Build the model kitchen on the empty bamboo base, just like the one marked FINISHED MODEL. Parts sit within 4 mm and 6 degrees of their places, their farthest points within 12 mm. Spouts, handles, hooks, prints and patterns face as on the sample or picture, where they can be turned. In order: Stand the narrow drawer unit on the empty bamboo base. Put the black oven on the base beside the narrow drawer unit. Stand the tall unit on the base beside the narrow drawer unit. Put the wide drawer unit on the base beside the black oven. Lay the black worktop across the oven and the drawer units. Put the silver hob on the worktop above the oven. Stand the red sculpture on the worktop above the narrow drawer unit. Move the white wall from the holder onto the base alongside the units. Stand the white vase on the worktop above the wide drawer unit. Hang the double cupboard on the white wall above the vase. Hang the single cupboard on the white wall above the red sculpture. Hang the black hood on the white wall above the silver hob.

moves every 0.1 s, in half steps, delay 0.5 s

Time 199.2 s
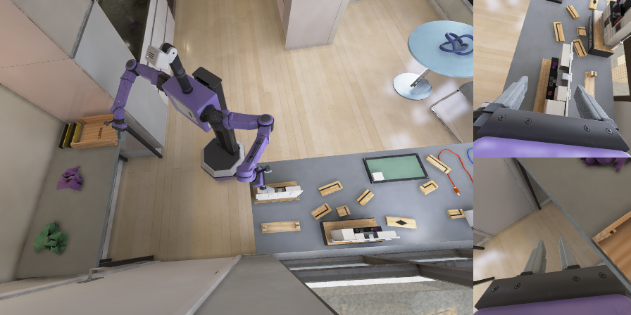C566 R252801422476575438407500537028e292741534 L520766325564577503506500400092e517738399

hold
L500500500
hold
hold
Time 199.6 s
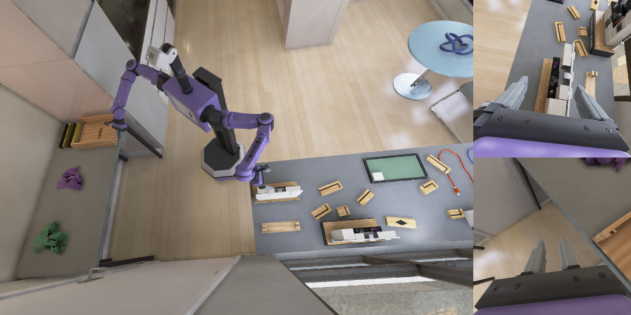C566 R252801422476575438407500537028e292742534 L520766326564577504506500400092e517736400

hold
hold
hold
hold
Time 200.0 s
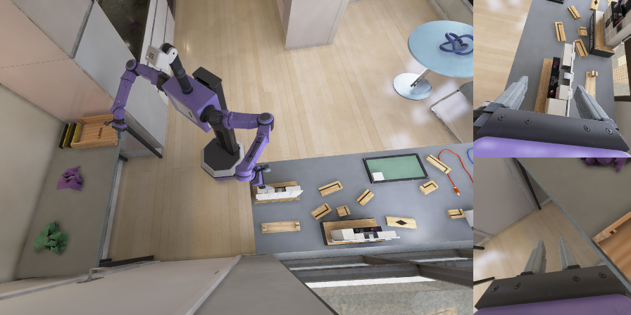C566 R252801422476575438407500537028e292741534 L520766325563577504507500400092e517736400

hold
hold
hold
hold
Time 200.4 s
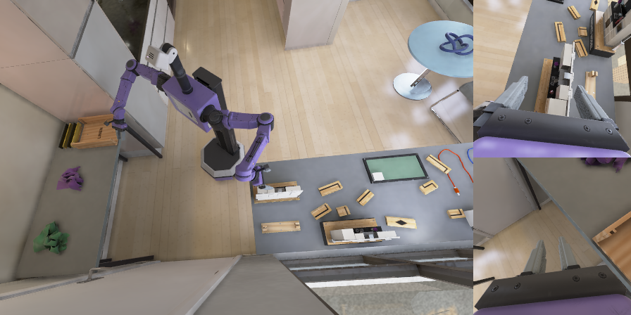C566 R252801422476575438407500537028e292741534 L520766326563577504507500400092e517736400

done
